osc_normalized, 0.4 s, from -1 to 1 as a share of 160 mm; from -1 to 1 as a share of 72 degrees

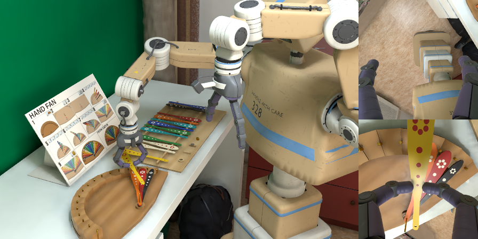R 448 -311 801, -1 0 -100, -100 2 1, 12, tips 0 -15 130, 0 13 130. L 373 168 1168, 0 0 -100, 0 -100 0, 126, tips 0 75 146, 0 -74 147. Base. Camera 887 960 1678, -39 -80 -46, -90 44 0

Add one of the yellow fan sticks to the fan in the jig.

[0.215, 0.216, -0.021, -0.001, 0.001, -0.045, 1.00, 0.000, 0.000, 0.000, 0.000, 0.000, 0.000, -0.001, 0.003, 0.000, 0.000, 0.000, 0.000, -1.00, 0.000, 0.000, 0.000, 0.000, 0.000, 0.000, 0.000, 0.000, 0.000]
